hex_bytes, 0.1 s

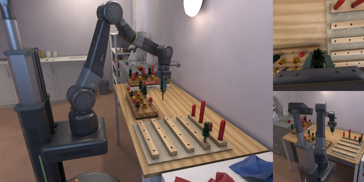R 163 352 999, 0 100 0, 23 0 -97, 30. Base. Camera 550, 0 35 94, 100 1 0

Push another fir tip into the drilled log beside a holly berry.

7AB6EB7E5800800800BDF800800800
